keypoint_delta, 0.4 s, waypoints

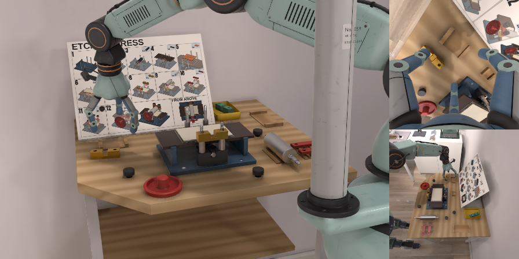R -222 397 1086, -3 98 21, 88 -7 47, 101, tips 0 -59 147, 51 29 147, -51 29 147. Base. Camera 482, -1 36 93, 100 2 0

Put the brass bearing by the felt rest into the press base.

R468518485507504484496496517t500500500i500501500m500500500 B500500500
